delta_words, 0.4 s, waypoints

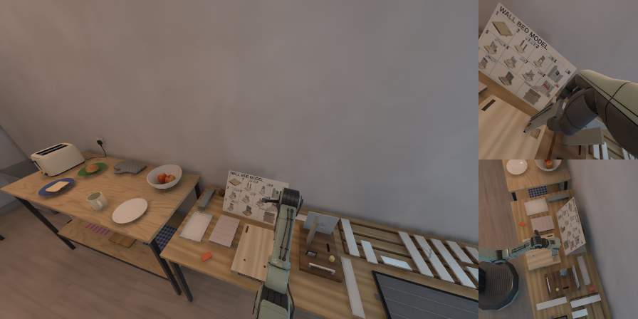R 217 689 557, 1 100 1, 31 -1 95, 26, tips 20 25 148, 21 86 150, 8 54 76, -14 52 67. Base. Head 31 33. Camera 957, 0 55 84, 100 0 0

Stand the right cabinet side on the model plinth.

R right 1 down 7 near 1 close 15t502525494i503475493m500499501r500500500 B500500500 E500501
